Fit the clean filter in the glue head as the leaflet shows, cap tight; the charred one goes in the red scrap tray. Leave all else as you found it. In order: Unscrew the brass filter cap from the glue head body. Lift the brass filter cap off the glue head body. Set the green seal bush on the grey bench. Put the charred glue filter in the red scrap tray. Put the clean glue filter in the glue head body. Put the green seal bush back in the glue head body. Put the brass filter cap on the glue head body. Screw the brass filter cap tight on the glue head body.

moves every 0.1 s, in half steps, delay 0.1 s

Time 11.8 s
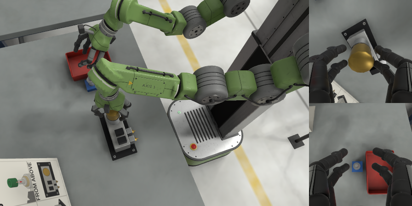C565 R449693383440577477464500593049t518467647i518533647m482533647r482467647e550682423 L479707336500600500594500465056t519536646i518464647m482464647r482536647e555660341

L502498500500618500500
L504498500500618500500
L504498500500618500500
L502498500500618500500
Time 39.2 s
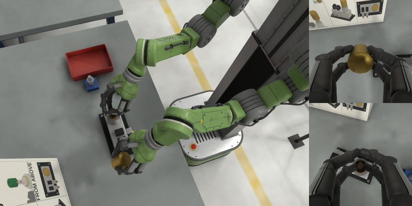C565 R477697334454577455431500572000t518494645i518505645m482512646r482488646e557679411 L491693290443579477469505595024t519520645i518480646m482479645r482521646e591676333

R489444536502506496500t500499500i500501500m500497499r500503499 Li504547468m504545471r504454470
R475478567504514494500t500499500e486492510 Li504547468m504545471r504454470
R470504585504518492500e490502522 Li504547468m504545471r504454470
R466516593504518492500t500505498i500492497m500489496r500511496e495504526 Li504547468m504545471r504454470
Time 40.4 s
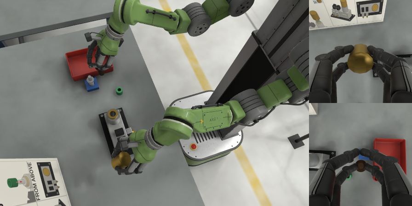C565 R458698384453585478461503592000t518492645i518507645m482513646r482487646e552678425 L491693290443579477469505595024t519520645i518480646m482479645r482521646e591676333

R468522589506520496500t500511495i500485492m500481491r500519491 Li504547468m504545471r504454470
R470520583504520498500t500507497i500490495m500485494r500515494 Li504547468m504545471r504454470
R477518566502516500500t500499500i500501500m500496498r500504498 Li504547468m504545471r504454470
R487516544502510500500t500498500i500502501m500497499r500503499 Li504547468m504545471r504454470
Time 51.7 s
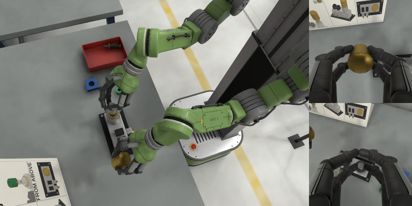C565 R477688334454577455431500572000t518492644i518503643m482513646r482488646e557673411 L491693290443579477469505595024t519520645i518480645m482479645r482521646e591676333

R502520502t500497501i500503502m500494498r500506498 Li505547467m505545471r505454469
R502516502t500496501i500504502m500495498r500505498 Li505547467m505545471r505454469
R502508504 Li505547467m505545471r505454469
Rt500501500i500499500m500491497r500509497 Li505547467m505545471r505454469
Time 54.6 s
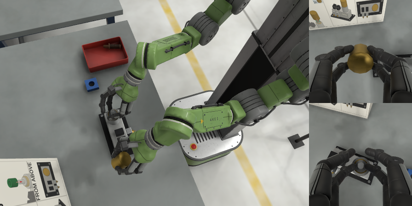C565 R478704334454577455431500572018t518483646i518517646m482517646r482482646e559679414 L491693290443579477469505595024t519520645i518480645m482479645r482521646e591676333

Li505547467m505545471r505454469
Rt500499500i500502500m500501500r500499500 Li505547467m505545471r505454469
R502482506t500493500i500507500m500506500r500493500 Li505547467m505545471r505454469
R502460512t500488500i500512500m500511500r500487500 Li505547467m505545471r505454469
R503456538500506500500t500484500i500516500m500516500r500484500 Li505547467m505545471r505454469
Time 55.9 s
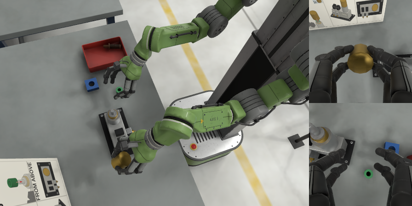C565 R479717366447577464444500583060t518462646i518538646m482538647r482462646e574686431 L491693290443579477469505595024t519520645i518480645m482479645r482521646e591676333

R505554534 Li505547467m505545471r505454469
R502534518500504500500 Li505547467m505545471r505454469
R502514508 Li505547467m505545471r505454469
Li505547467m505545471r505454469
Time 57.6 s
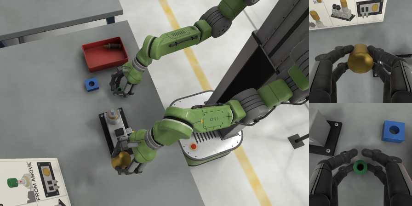C565 R479733371446577466447500585009t518486645i518512644m482519646r482480646e578690434 L491693290443579477469505595024t519520645i518480645m482479645r482521646e591676333

Rt500524486i500467478m500458474r500542474 Li505547467m505545471r505454469
R502492500t500491505i500513506m500500501r500502501 Li505547467m505545471r505454469
R502470494500498500500t500489505 Li505547467m505545471r505454469
R502446484500496500500 Li505547467m505545471r505454469
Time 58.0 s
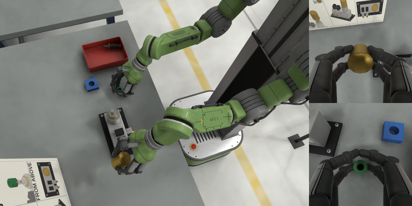C565 R479731370446577465446500584008t518486645i518511644m482519647r482480647e578690434 L491693290443579477469506595024t519520645i518480645m482479645r482521646e591676333

R499424466500494500500m500498500r500504500 Li505547467m505545471r505454469
R499412450500492500500t500499500 Li505547467m505545471r505454469
R499408442500490500500m500496499r500505499 Li505547467m505545471r505454469
R497408440502490500500 Li505547467m505545471r505454469
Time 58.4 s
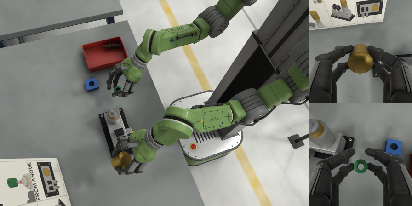C565 R479713360448577462441500581019t518482646i518517647m482520648r482480648e572685428 L491693290443579477469506595024t519520645i518480645m482479645r482521646e591676333

R499408438500490500500m500495498r500505498 Li505547467m505545471r505454469
R499412434500490500500m500494498 Li505547467m505545471r505454469
R498430424500488500500r500506498 Li505547467m505545471r505454469
R498454420498486500500m500494498r500506498 Li505547467m505545471r505454469
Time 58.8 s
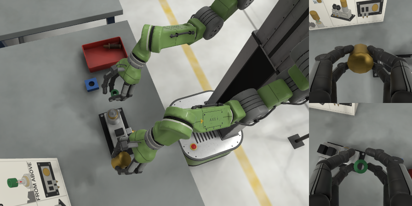C565 R478695345451577459435499576019t518482646i518517647m482520647r482481647e562677418 L491693290443579477469506595024t519520645i518480645m482479645r482521646e591676333

R499484434498488500500m500493498 Li505547467m505545471r505454469
R499504454498492500500 Li505547467m505545471r505454469
R502508478m500492498r500507497 Li505547467m505545471r505454469
R502502496500498500500 Li505547467m505545471r505454469
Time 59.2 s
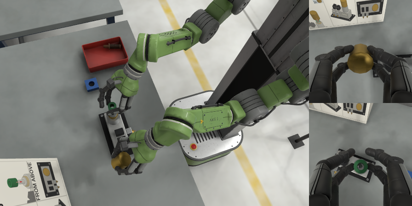C565 R477695334454577456431500572019t518482646i518517647m482520647r482481647e558674412 L491693289443579477469505595024t519520645i518480645m482479645r482521646e591676333

Li505547467m506545471r505454469
Rm500491497r500508497 Li505547467m506545471r505454469
Li505547467m506545471r505454469
Li505547467m506545471r505454469
Rm500490497r500509498 Li505547467m506545471r505454469
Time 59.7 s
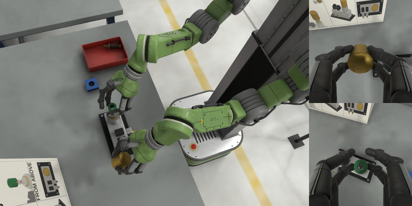C565 R478695334454577456430500572019t518482646i518517647m482519647r482481647e558674412 L491693290443579477469505595024t519520645i518480645m482479645r482521646e591676333

R500502504 Li505547467m506545471r505454469
R500508504 Li505547467m506545471r505454469
R502516504m500490497r500510497 Li505547467m506545471r505454469
R502526504 Li505547467m506545471r505454469
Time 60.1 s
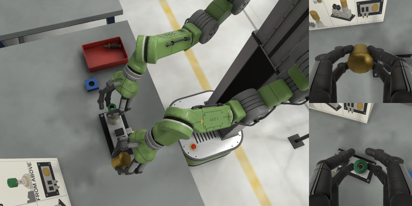C565 R477697334454577456430500572019t518482646i518517647m482519647r482481647e558675413 L491693290443579477469505595024t519520645i518480645m482479645r482521646e591676333

R502538502m500489497r500511497 Li505547467m506545471r505454469
R502534502 Li505547467m506545471r505454469
R502522502r500511496 Li505547467m506545471r505454469
R502508502m500489496 Li505547467m506545471r505454469
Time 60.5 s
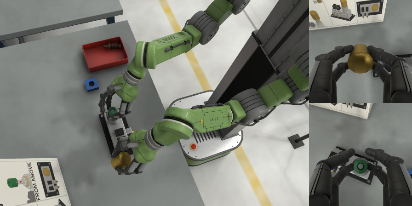C565 R477703334454577456430500572019t518482646i518517647m482519647r482481647e559678414 L491693290443579477469505595024t519520645i518480645m482479645r482521646e591676333

Rm500488496r500512496 Li505547467m506545471r505454469
Li505547467m506545471r505454469
Li505547467m506545471r505454469
Rt500499500i500501500m500489496r500511496 Li505547467m506545471r505454469
Rt500493500i500507500m500495496r500505497 Li505547467m506545471r506454469
R502500502t500488500i500512500m500502497r500498497 Li505547467m506545471r506454469
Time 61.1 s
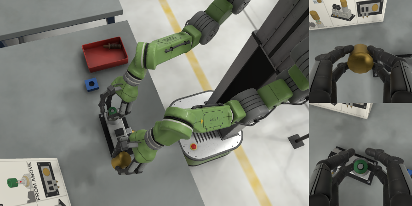C565 R477704334454577455430500572021t518482646i518518647m482519647r482481647e559678414 L491693290443579477469505595024t519520645i518480645m482479645r482521646e591676333

R502498502t500487500i500514500m500507498r500493498 Li505547467m506545471r506454469
Rm500509499r500491499 Li505547467m506545471r506454469
R500482508m500510501r500490501 L500496516502500496500i505547467m506545471r506454469
R496460514500502500500m500508502r500492502 L495496534506500488500i505547467m506545471r506454469
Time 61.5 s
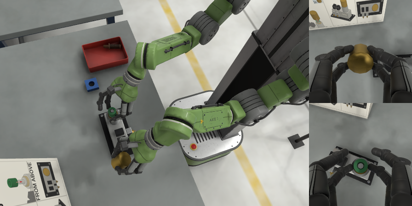C565 R477704334454577456430500572048t518468646i518532647m482526645r482474645e559677414 L491693290443579477469505595024t519520645i518480645m482479645r482521646e590675333

R483454536500508500500 L485496556508500480500i505547467m506545471r506454469
R465466569500516498500 L477498574511500472500i505547467m506545471r506454469
R456476589500522498500 L476498585513500468500i505547467m506545471r506454469
R452480595500524500500 L476498589513500468500i505547467m506545471r506454469
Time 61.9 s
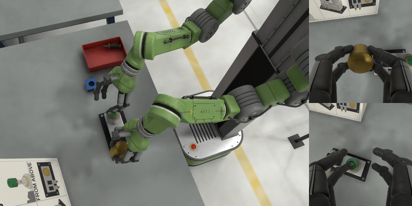C565 R472696344451577460436500577050t518467646i518533647m482532646r482468646e558675417 L487694303458589483470504595024t519520645i518480645m482479645r482521645e580667334

R454482597502524500500 L478498588513500468500i505547467m506545471r506454469
R454480595502524500500 L478498588513500468500i505547467m506545471r506454469
R454484593500524500500 L478498584513500468500i505547467m506545471r506454469
R454486591500522502500 L478498582513500468500i505547467m506545471r506454469
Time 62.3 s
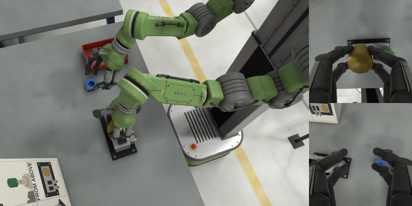C565 R461692365445577469451500587050t518467646i518533647m482533646r482468646e556674422 L482695322481598492471502596024t519520645i518480645m482479645r482521646e566654338

R462490579500520502500 L481502570511500474500i505547467m506545471r506454469
R471494561500516502500e494496506 L487506552510500482500i505547467m506545471r506454469e452470511
R485496536e496496504 L497506528506500490500i505547467m506545471r506454469e470492505
R496496514502504502500 L502500510i505547467m506545471r506454469
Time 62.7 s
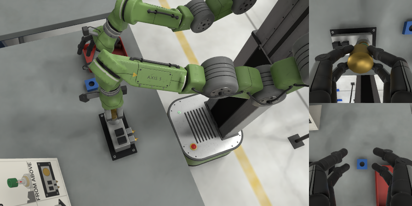C565 R453690381441577476463501593050t518467646i518533647m482533646r482468646e555673425 L479697336499600499471501596024t519520645i518480645m482479645r482521646e556646341

L504496500i505547467m506545471r506454469
Li505547467m506545471r506454469
Li505547467m506545471r506454469
Li505547467m506545471r506454469
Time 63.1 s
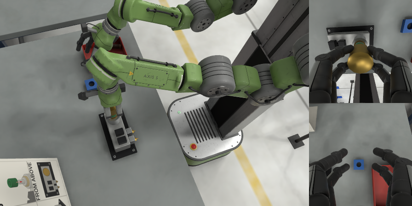C565 R453690382440577477464500593050t518467646i518533647m482533646r482468646e555673425 L479697336500600500471500596024t519520645i518480645m482479645r482521645e556646341

R502500500 Li505547467m506545471r506454469
R502500498 L502498498i505547467m506545471r506454469
Li505547467m506545471r506454469
Li505547467m506545471r506454469
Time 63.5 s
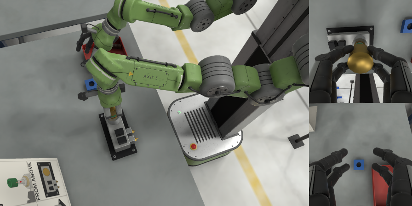C565 R452690382440577477464500593050t518467646i518533647m482533646r482468646e555673425 L479697336500600500471500596024t519520645i518480645m482479645r482521645e556646341

Li505547467m506545471r506454469
Li505547467m506545471r506454469
L504498500i506547467m506545471r506454469
L504506500i506547467m506545471r506454469
L506518500i506547467m506545471r506454469
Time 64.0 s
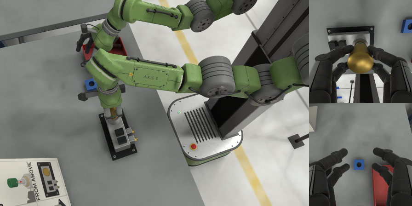C565 R452690381440577477464500593050t518467646i518533647m482533646r482468646e555673425 L479698336500600500471500596024t519520645i518480645m482479645r482521645e556647341

L506532500i506547467m506545471r506454469
L504538500i506547467m506545471r506454469
L502532500i506547467m506545471r506454469
L502522500i506547467m506545471r506454469
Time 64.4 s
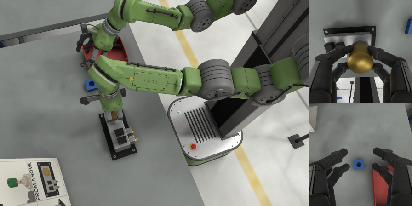C565 R452690381440577477464499593050t518467646i518533647m482533646r482468646e555673425 L479706336500600500471500596024t519520645i518480645m482479645r482521645e556651341

L502510500i506547467m506545471r506454469
L504506502500504500500i506547467m506545471r506454469
L506504502500518500500i506547467m506545471r506454469
L506504502500532500500i506547467m506545471r506454469
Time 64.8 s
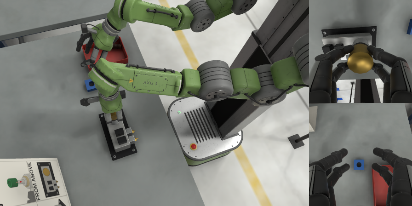C565 R452690381440577477464499593050t518467646i518533647m482533646r482468646e555673425 L479707336500600500476500597024t519520645i518480645m482479645r482521645e556652341

L506504502500536500500i506547467m506545471r506454469
L506504502500534500500i506547467m506545471r506454469
L504504500500522500500i506547467m506545471r506454469
Li506547467m506545471r506454469
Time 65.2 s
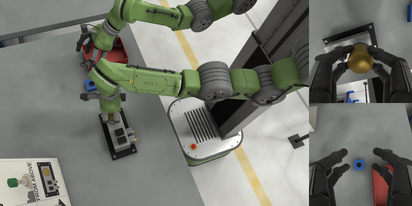C565 R452690381440577477464500593050t518467646i518533647m482533646r482468646e555673424 L479707336500600500498500600024t519520645i518480645m482479645r482521645e556653341

Li506547467m506545471r506454469
Li506547467m506545471r506454469
L506504502500510500500i506547467m506545471r506454469
Re498498498 L506504500500554500500i506547467m506545471r506454469e498518500
L504504500500596500500i506547467m506545471r506454469
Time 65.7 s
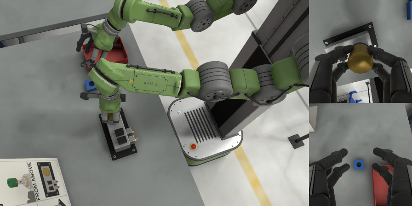C565 R452690381440577477464500593050t518467646i518533647m482533646r482468646e555673425 L479707336500600500507500600024t519520645i518480645m482479645r482521645e556654341

L504504500500614500500i506547467m506545471r506454469
L504504500500616500500i506547467m506545471r506454469
L504504500500618498500i506547467m506545471r506454469
L504504500500618498500i506547467m506545471r506454469
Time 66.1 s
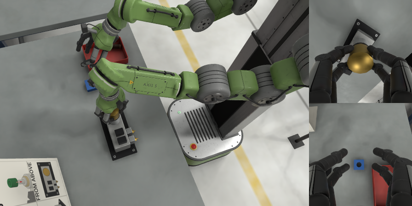C565 R452690382440577477464500593050t518467646i518533647m482533646r482468646e555673425 L479707336499600500578501563024t519520645i518480645m482479645r482521645e555657341

L504504500500618500500i506547467m506545471r506454469
L504504500500618500500i506547467m506545471r506454469
L504504500500618498500i506547467m506545471r506454469
L502504500500618498500i506547467m506545471r506454469
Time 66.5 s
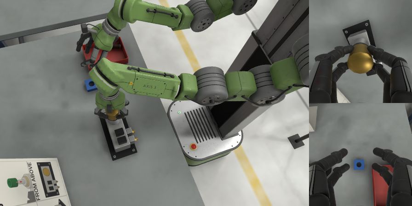C565 R452690381440577477464500593050t518467646i518533647m482533646r482468646e555673425 L479707336499600500598501480024t519520645i518480645m482479645r482521645e555661341

L502504500500618500500i506547467m506545471r506454469
L502504500500616500500i506546467m506545471r506454469
L502504500500616500500i506547467m506545471r506454469
L502504500498618500500i506547467m506545471r506454469
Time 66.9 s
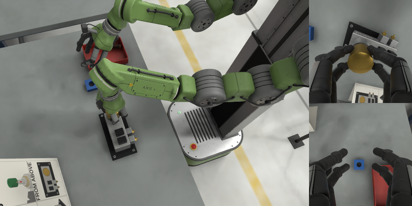C565 R453690381440577477464499593050t518467646i518533647m482533646r482468646e555673424 L479707336499600500548501412024t519520645i518480645m482479645r482521645e554664340

L502504500498618500500i506547468m506545471r506454470
L502504502498618498500i506547468m506545471r506454469
L502504502500618498500i506547468m506545471r506454469
L502504502500618500500t498469483i506546468m506545471r506454469
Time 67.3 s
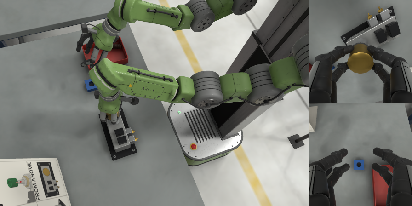C565 R453690381440577477464499593050t518467646i518533647m482533646r482468646e555673424 L479707336500600500464500407024t519520645i518480645m482479645r482521645e553666340

L502504502500618502500i506547467m506545471r506454469
L502504502498618500500i506547468m506545471r506454470
L502504502498618500500i506547468m506545471r506454469
L504504502500618500500i506547467m506545471r506454469
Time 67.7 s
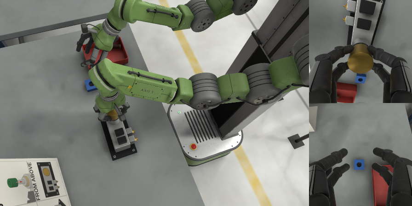C565 R453690381440577477464499593050t518467646i518533647m482533646r482468646e555673424 L479707336500600500405500468024t519520645i518480645m482479645r482521645e552668340

L504504502500618500500i506547468m506545472r506454470
L504504502500606500500i506547468m506545472r506454470
L504504502500566500500i506547468m506545471r506454470
Li506547467m506545471r506454469
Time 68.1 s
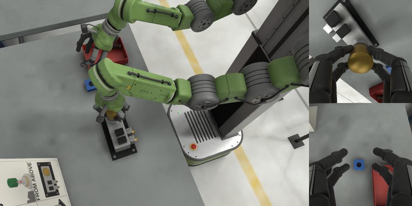C565 R452690381440577477464499593050t518467646i518533647m482533646r482468646e555673424 L479707336500600500411500545024t519520645i518480645m482479645r482521645e552670340

Li506547467m506545471r506454469
Li506547468m506545471r506454470
L504506502500502500500t499477490i503536481m503535483r503464482
L504506502500508500500t499493498i502512497m502511497r502489497
L504504502500510500500t500501500i500500501m500500501r500501500
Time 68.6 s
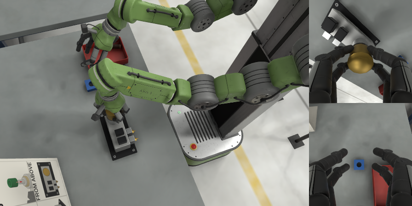C565 R453690381440577477464499593050t518467646i518533647m482533646r482468646e555673424 L479707336500600500413500550024t519520645i518479645m482479645r482521646e552670340

L504500502500500500500t500501500i500499500m500499500r500501500
L502496502500490500500t500501500i500499500m500499500r500501500
L502496500500480500500t499502499i500499499m500499499r500501499
L504496500500468500500t499507500i500494500m500495500r500506500
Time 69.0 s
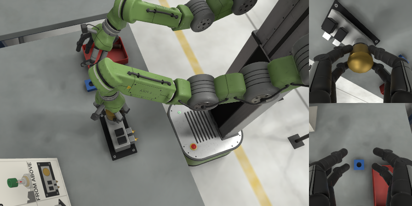C565 R452691381440577477464499593050t518467646i518533647m482533646r482468646e555673424 L479707336500600500412500548030t519522646i518476646m482476646r482524646e552670340

L504496502500436502500t499515501i500487500m500488500r500514500
L504498502500404502500t500511501i500485500m500487500r500514500
L504498500500392500500i500492500m500493500r500507500
L504498498500390500500i500498500
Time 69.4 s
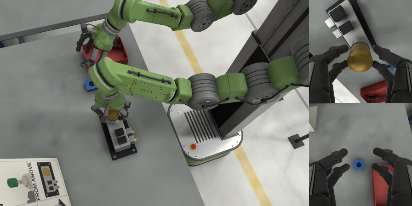C565 R452690382440577477464500593050t518467646i518533647m482533646r482468646e555673425 L479707336500600500400500495056t518535646i518464646m482464646r482536646e553668341

L504498500500390500500
L502498500500390500500m500500501r500499501
L502498500500388500500
L502498500500388502500
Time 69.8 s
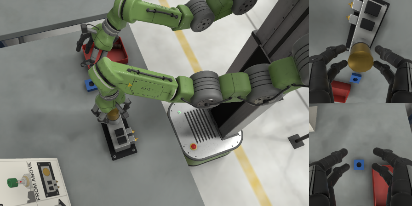C565 R452690381440577477464500593050t518467646i518533647m482533646r482468646e555673425 L479706336500600500437500423056t518536646i518463646m482464647r482536646e553664341

Re498502498 L504498500500390502500e506472498
L504500500502392500500
L502498500502390500500
L504500500500390500500
